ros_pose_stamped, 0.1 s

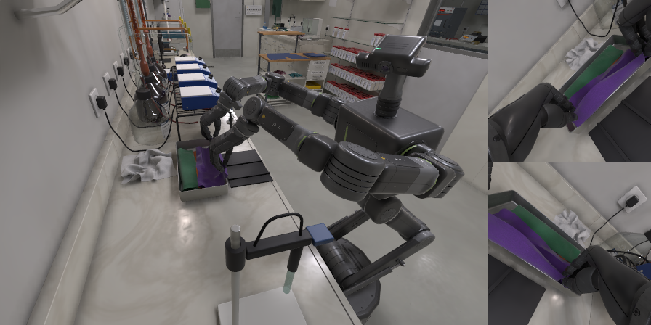R 573 -279 73, -1 0 -100, 100 4 -1, 0, tips 14 37 125, 21 51 126, 4 48 126, -13 47 122, -28 49 110. L 569 -66 95, 3 -1 -100, -98 21 -3, 0, tips 17 -41 126, 21 -54 127, 4 -49 126, -13 -48 122, -28 -49 110. Base. Camera 675 561 547, -23 -79 -57, -96 26 2
right_pose: {position: {x: 0.5728, y: -0.2788, z: 0.0734}, orientation: {x: -0.694, y: -0.720, z: 0.002, w: 0.002}}
right_gripper: {position: 0.0000}
right_thumb: {thumb_x: 0.0144, thumb_y: 0.0375, thumb_z: 0.1254}
right_index: {index_x: 0.0214, index_y: 0.0508, index_z: 0.1258}
right_middle: {middle_x: 0.0041, middle_y: 0.0477, middle_z: 0.1256}
right_ring: {ring_x: -0.0125, ring_y: 0.0470, ring_z: 0.1218}
right_little: {little_x: -0.0278, little_y: 0.0488, little_z: 0.1096}
left_pose: {position: {x: 0.5689, y: -0.0656, z: 0.0948}, orientation: {x: -0.630, y: 0.777, z: -0.011, w: 0.008}}
left_gripper: {position: 0.0000}
left_thumb: {thumb_x: 0.0167, thumb_y: -0.0409, thumb_z: 0.1258}
left_index: {index_x: 0.0206, index_y: -0.0540, index_z: 0.1266}
left_middle: {middle_x: 0.0041, middle_y: -0.0491, middle_z: 0.1263}
left_ring: {ring_x: -0.0129, ring_y: -0.0475, ring_z: 0.1219}
left_little: {little_x: -0.0277, little_y: -0.0490, little_z: 0.1095}
base: {forward: 0.0000, left: 0.0000, turn_left: 0.000}

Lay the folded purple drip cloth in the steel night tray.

right_pose: {position: {x: 0.5829, y: -0.2785, z: 0.0729}, orientation: {x: -0.694, y: -0.720, z: 0.007, w: 0.005}}
right_gripper: {position: 0.0001}
right_thumb: {thumb_x: 0.0163, thumb_y: 0.0534, thumb_z: 0.1200}
right_index: {index_x: 0.0201, index_y: 0.0406, index_z: 0.1220}
right_middle: {middle_x: 0.0047, middle_y: 0.0435, middle_z: 0.1233}
right_little: {little_x: -0.0276, little_y: 0.0497, little_z: 0.1096}
left_pose: {position: {x: 0.5835, y: -0.0658, z: 0.0915}, orientation: {x: -0.631, y: 0.776, z: -0.011, w: 0.005}}
left_thumb: {thumb_x: 0.0160, thumb_y: -0.0575, thumb_z: 0.1201}
left_index: {index_x: 0.0206, index_y: -0.0431, index_z: 0.1225}
left_middle: {middle_x: 0.0044, middle_y: -0.0441, middle_z: 0.1236}
left_little: {little_x: -0.0276, little_y: -0.0490, little_z: 0.1095}
base: {forward: -0.0001, left: 0.0000, turn_left: 0.000}
